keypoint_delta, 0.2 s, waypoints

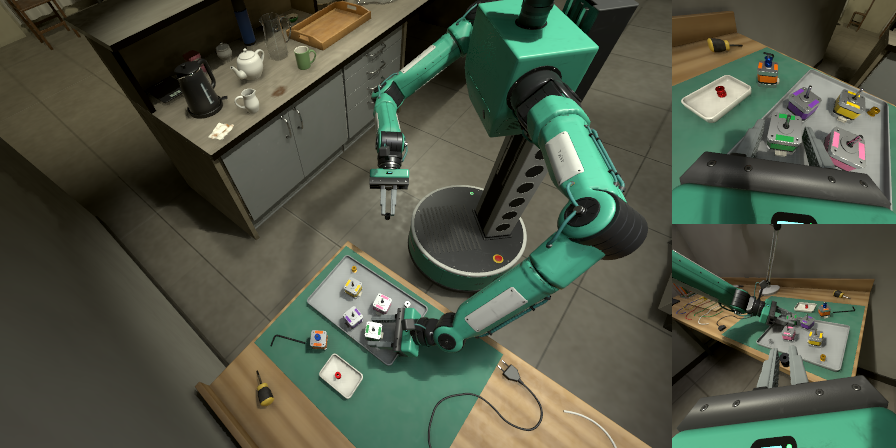R 75 751 564, -10 38 -92, -99 0 11, 15. L 17 900 270, -84 51 18, 22 1 98, 56. Camera 1735, -8 81 57, 100 10 0

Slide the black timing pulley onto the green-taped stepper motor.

R500499500484502501513502499 L500500500492499461509500539
